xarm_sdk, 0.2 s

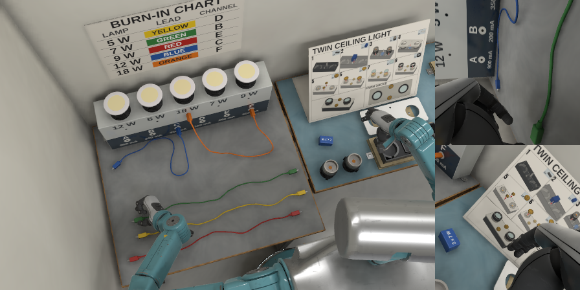R 443 -271 154, -8 0 -100, 100 0 -8, 96, tips 15 -12 123, 21 106 124, 4 106 125. L 413 521 47, 2 67 -74, -100 4 0, 18, tips 15 -24 124, 15 -70 125, 7 -43 74. Base. Camera 63 342 1445, 35 -9 -93, -27 -96 -1
right.set_servo_cartesian([443.0, -270.6, 153.7, -175.6, -0.2, 90.0])
right.set_gripper_position(850)
right.move_thumb(15.0, -12.0, 123.1)
right.move_index(21.2, 105.6, 124.3)
right.move_middle(4.0, 106.3, 125.3)
left.set_servo_cartesian([413.2, 520.7, 46.8, 179.7, 42.0, -92.3])
left.set_gripper_position(159)
left.move_thumb(15.1, -23.8, 124.0)
left.move_index(15.4, -70.3, 125.2)
left.move_middle(6.5, -43.2, 73.7)
base.move(0.0, 0.0, 0.0)

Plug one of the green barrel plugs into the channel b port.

right.set_servo_cartesian([443.2, -270.6, 153.5, -175.6, -0.1, 90.0])
left.set_servo_cartesian([411.3, 521.1, 35.8, 179.7, 42.0, -90.1])
left.set_gripper_position(160)
left.move_thumb(15.0, -23.8, 124.0)
left.move_index(15.0, -70.9, 124.9)
left.move_middle(6.5, -43.3, 73.9)
base.move(-0.1, 0.2, 0.0)
